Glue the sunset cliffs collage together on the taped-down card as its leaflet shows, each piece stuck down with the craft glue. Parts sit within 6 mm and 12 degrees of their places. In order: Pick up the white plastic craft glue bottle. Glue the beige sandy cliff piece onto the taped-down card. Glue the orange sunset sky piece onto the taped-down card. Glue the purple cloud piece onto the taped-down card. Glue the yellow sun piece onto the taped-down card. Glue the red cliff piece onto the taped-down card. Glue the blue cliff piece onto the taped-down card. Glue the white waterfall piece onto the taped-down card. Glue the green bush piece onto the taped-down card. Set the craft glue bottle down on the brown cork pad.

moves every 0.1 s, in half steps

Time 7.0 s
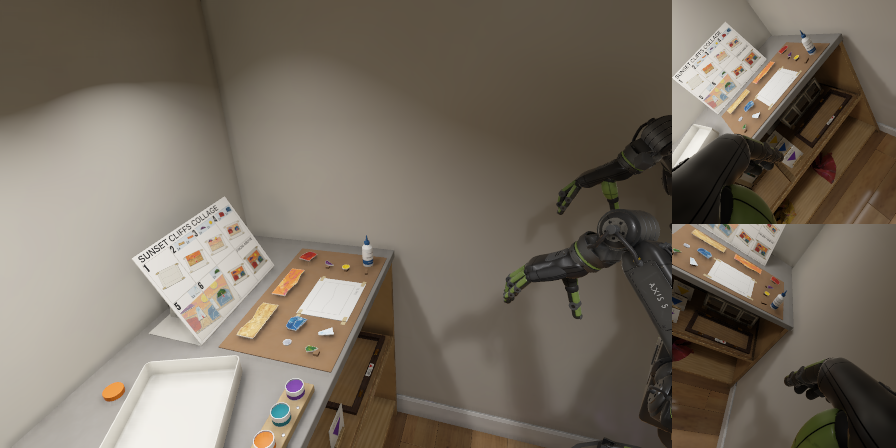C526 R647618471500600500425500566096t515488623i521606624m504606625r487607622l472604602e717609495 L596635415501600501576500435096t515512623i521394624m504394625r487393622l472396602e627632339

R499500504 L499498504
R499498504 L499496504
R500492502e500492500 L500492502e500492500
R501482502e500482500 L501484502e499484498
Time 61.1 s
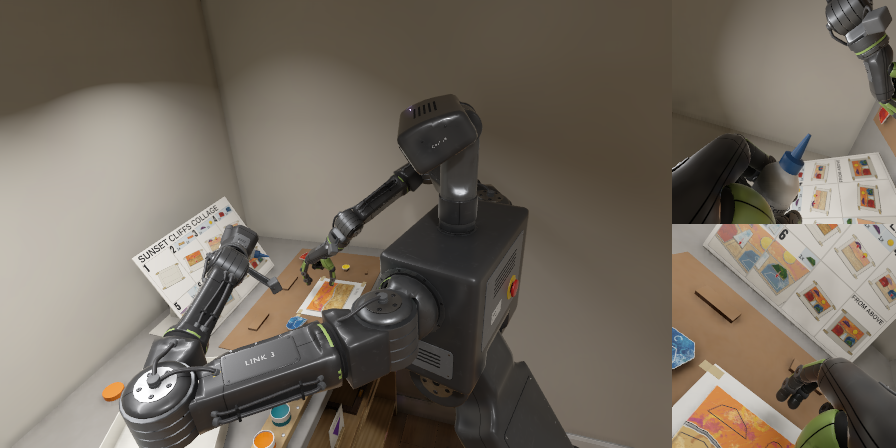C526 R478677517500600500404500529056t515512624i524582625m507583625r490540566l479539559e567602538 L437626469453564561460546421005t515466624i520445625m504448624r487447622l473439609e441608344

R474414537500470500500e506438493 L536560563486510530500
R469420542500466500500e502450492 L537562565486512530500
R467422543502464500500e493474494 L539562565486512530500
R467424543502462500500e488494497 L539564565488510530500
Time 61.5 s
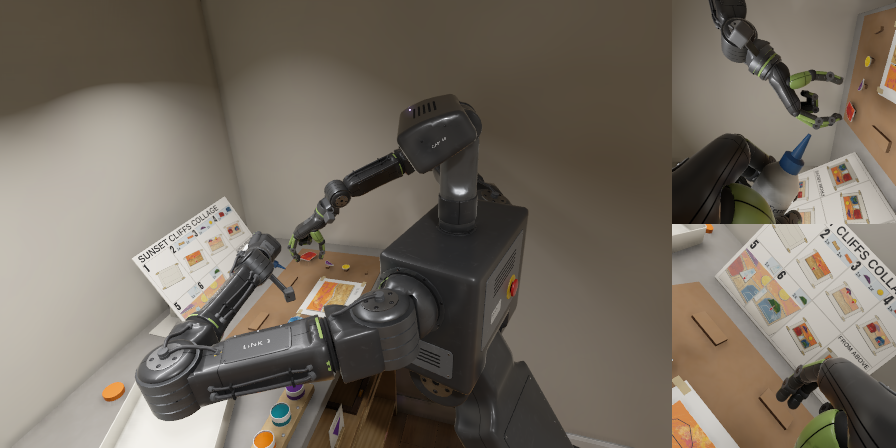C526 R472662525500600500400500508056t515512624i524582625m507583625r490540566l479539559e568592536 L444638482446560559447529421005t515466624i520445625m504448624r487447622l473439609e437614361

R467426541500462500500e482504498 L539564565488510530500
R470430538500464500500 L537564565486510530500
R476440531500470500500 L536566563486510530500
R483458520500478500500 L536570561487510528500
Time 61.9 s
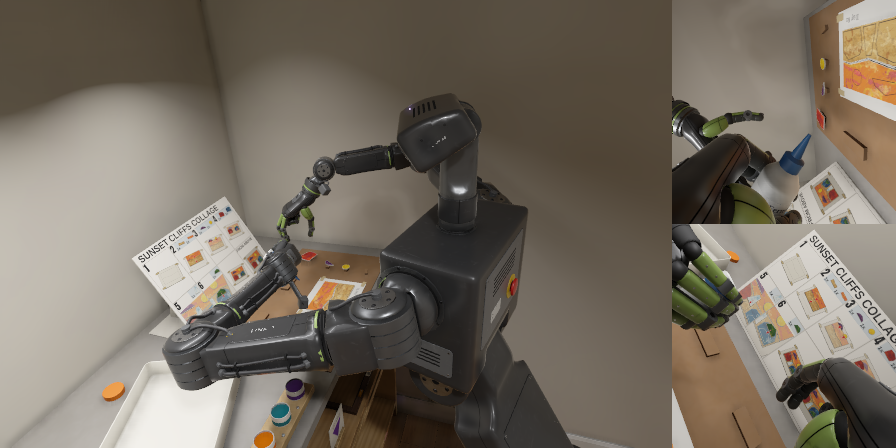C526 R465646534500600500402500480056t515512624i524582625m507583625r490540566l479539559e563593536 L452655498437551558435506424005t515466624i520445625m504448624r487447622l473439609e438621380

R492476508500488502500 L535570558489510526500
L534574556490510524500
R502498499502500500500 L531574551491508520500
L526568544492506516500
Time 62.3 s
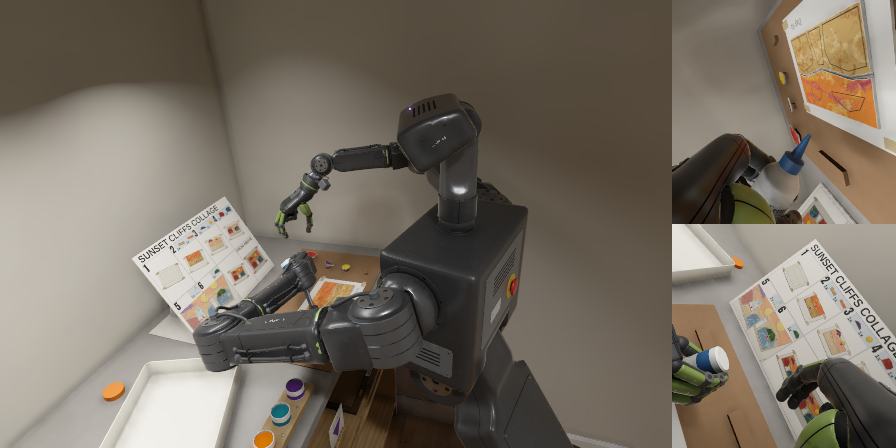C526 R464645535500600500403500476056t515512624i524582625m507583625r490540566l479539559e562593535 L458669509432545558431490428005t515466624i520445625m504448624r487447622l473439609e443629396

L519554532495504511500r501502499
L514536520496504507500
L506516508
hold
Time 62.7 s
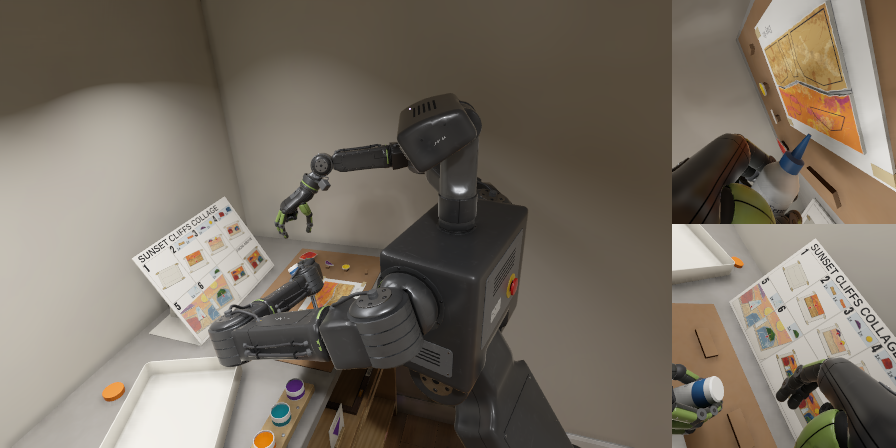C526 R464645535500600500403500476056t515512624i524582625m507583625r490540566l479539559e562593535 L461678515431542559430483430005t515466624i520445625m504448624r488448621l473439609e447633403

L501498496
L501498496
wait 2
R501496496 L499496496
R500496494 L498496493
L497496495
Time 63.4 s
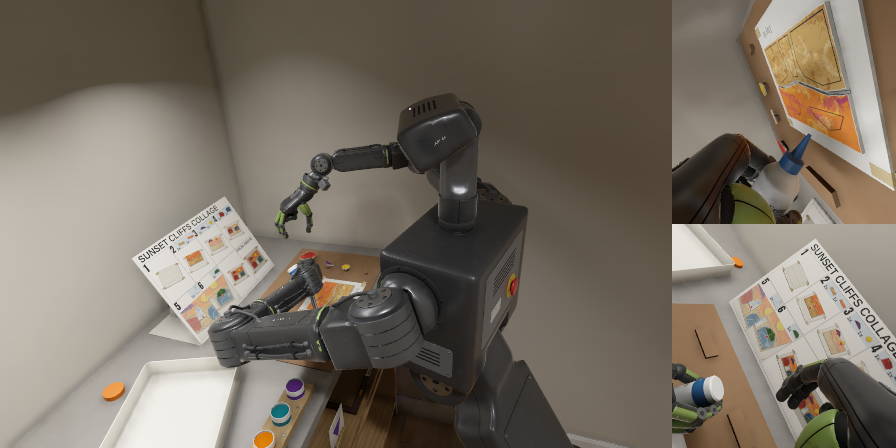C526 R464645535500600500403500477056t515512624i524582625m507583625r490540566l479539559e561593535 L461678515431543559430483430005t515466624i520445625m504448624r488448621l473439609e447633403

hold
hold
hold
L502512499e503504505
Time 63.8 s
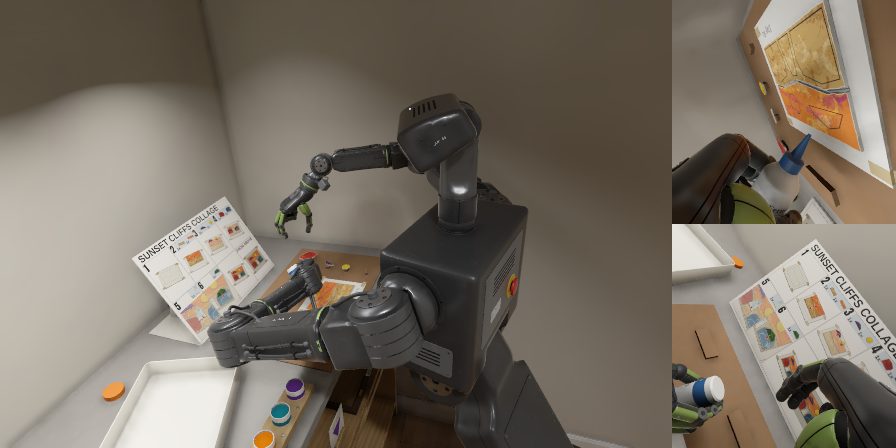C526 R464644535500600500403500476056t515512624i524582625m507583625r490540566l479539559e561593535 L461678515431543559430483430005t515466624i520445625m504448624r488448621l473439609e447633403

L504524501
L504528499
L502520499
L501510496
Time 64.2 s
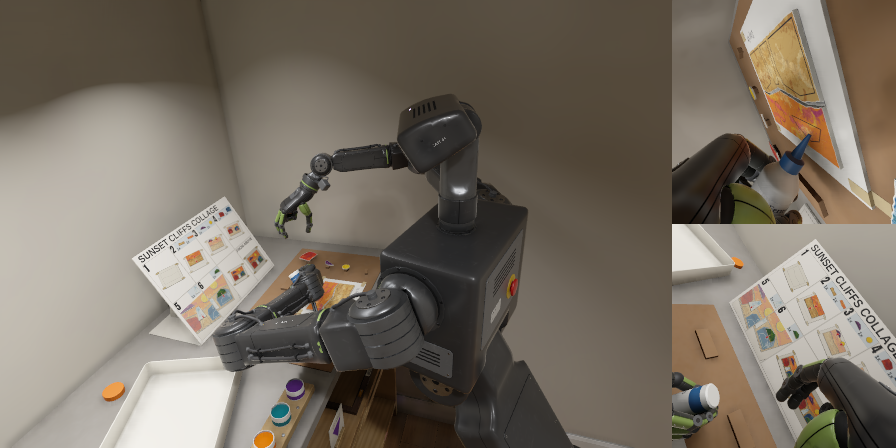C526 R464644535500600500403500477056t515512624i524582625m507583625r490540566l479539559e561593535 L461684515431543559430483430005t515466624i520445625m504448624r488448621l473439609e448637403

L500502498
L503498505
L507498512t501493498l501501500
L509496515
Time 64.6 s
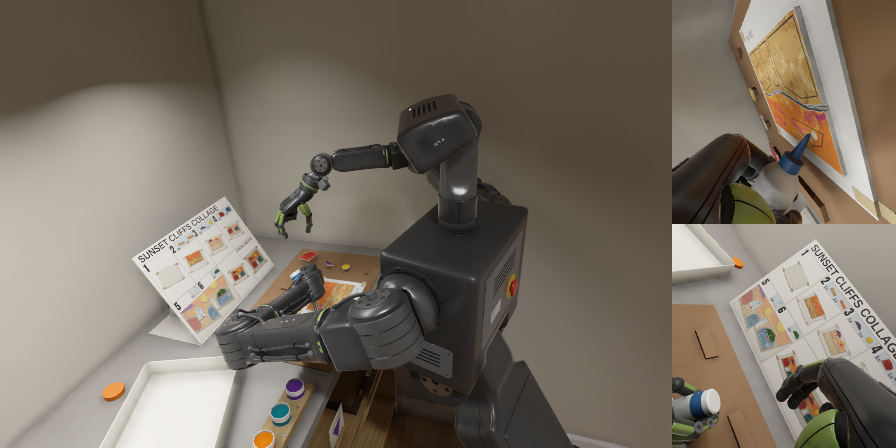C526 R464644535500600500403500477056t515512624i524582625m507583625r490540566l479539559e561593535 L462684517431543559430483431004t515466624i520445625m504448624r488448621l473439609e449637405

L508496516
L506498516
L507496514
L510488517
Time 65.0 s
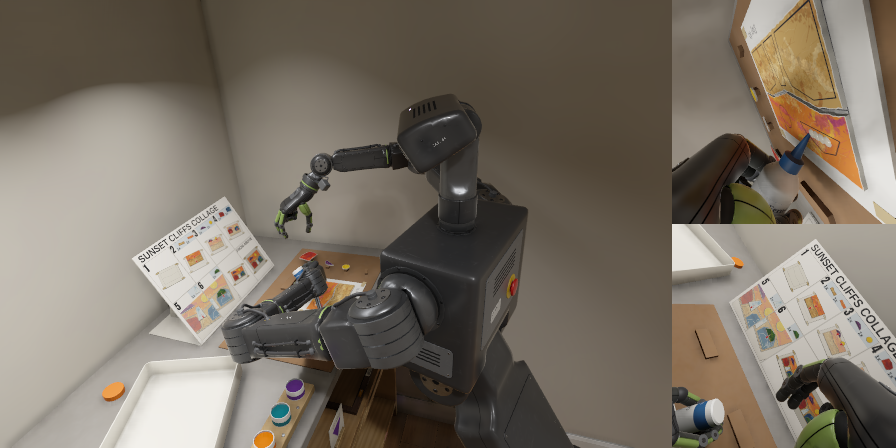C526 R464645535500600500403500477056t515512624i524582625m507583625r490540566l479539559e561593535 L464684521431543559430483430004t515466623i520445625m504448624r488448621l473439609e451637408

L515482524
L519486538
L523494547
L521504538
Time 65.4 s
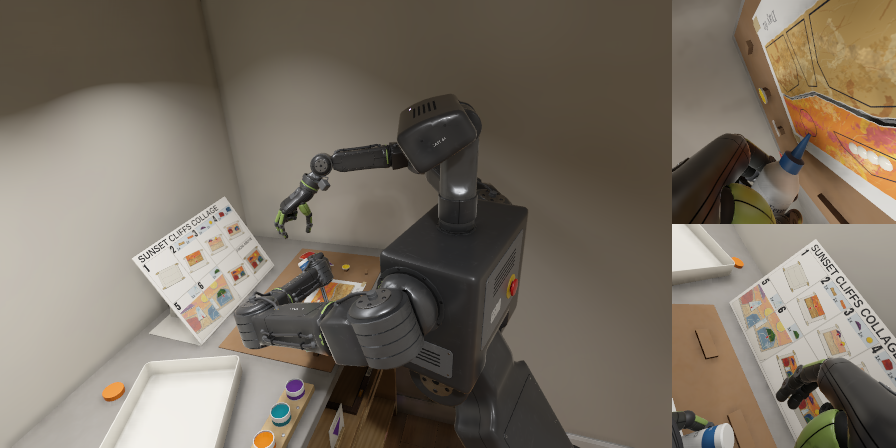C526 R464644535500600500403500477056t515512624i524582625m507583625r490540566l479539559e561593535 L468682530431543559430483430004t515466623i520445625m504448624r488448621l473439609e456636416

L513512522
L504510507
hold
L502498500
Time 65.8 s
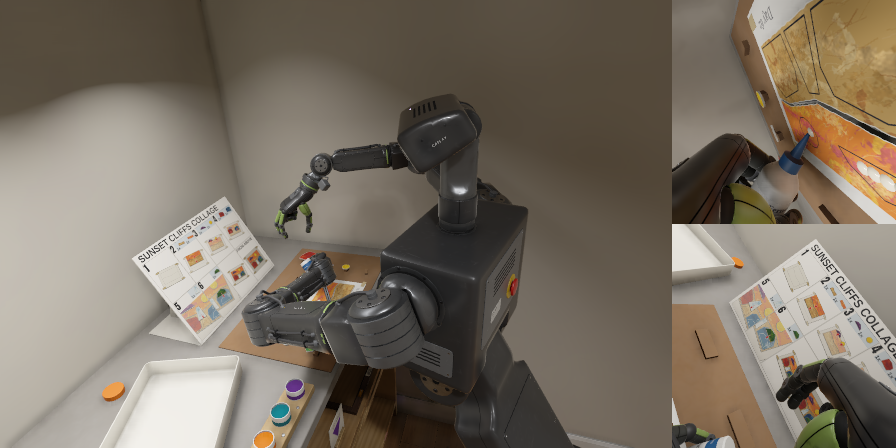C526 R464644535500600500403500477056t515512624i524582625m507583625r490540566l479539559e561593535 L469684533431543559430483430004t515466623i520445625m504448624r488448621l473439609e459637419

L505498505
L508498510
L508496508
L512488503
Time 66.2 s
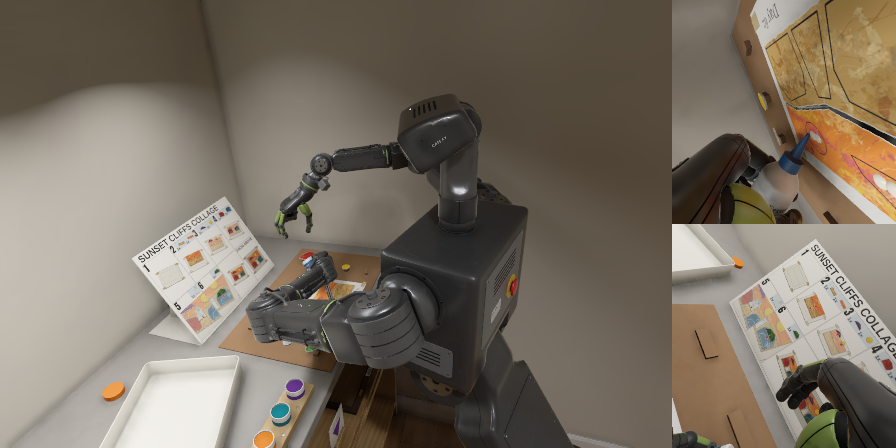C526 R464644535500600500403500476056t515512624i524582625m507583625r490540566l479539559e561593535 L471684535431543559430483431004t515466623i520445625m504448624r488448621l473439609e461637421

L519482499
L535484499
L548492499e522522510
L552500499e529538507
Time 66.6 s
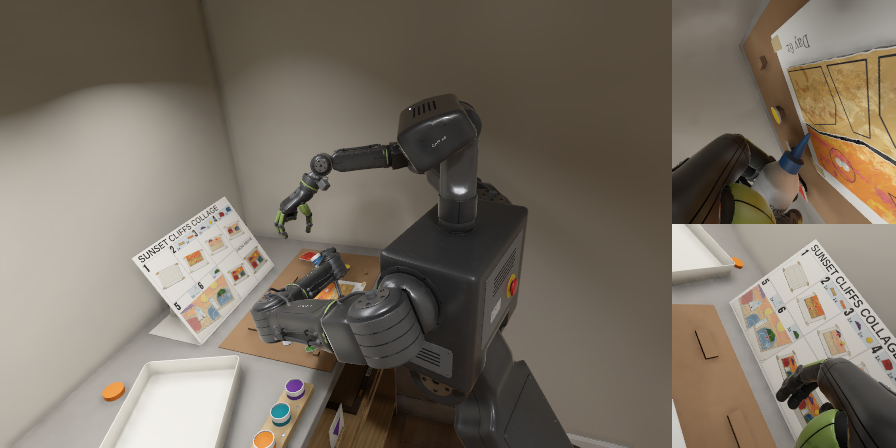C526 R464644535500600500403500477056t515512624i524582625m507583625r490540566l479539559e561593535 L479682535431543559430483430004t515466623i520445625m504448624r488448621l473439609e463639423

L548504498e530538505
L533508498e524528504
L519510499
L507506498
